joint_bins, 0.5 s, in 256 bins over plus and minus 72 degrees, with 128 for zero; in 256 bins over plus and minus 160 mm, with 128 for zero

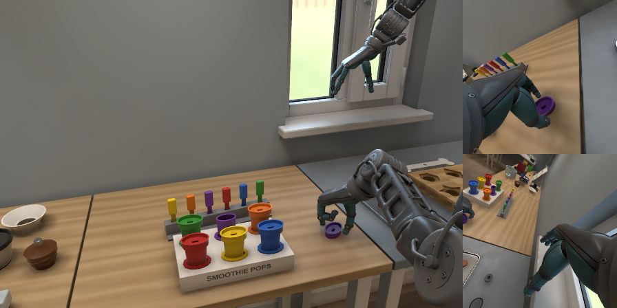R joints 2 139 -39 138 37 4 70, 355 -380 293, 0 0 -100, 91 42 0, 96, tips 15 -12 123, 21 106 124, 4 106 125, -13 107 122. L joints 13 29 -72 114 -11 -72 63, 328 7 24, 0 1 -100, -97 26 0, 31, tips 14 -14 125, 15 -78 125, 6 -44 74, -10 -40 66. Torso joints 522. Base. Camera 235 801 568, 40 -83 -40, -91 -42 -4

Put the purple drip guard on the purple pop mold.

128 128 128 128 128 128 128 255 128 128 128 128 128 128 128 128 128 128 128 128 128 128 128 126 127 130 128 48 128 123 128 128 134 128 128 128 128 128 128 128 128 128 128 128
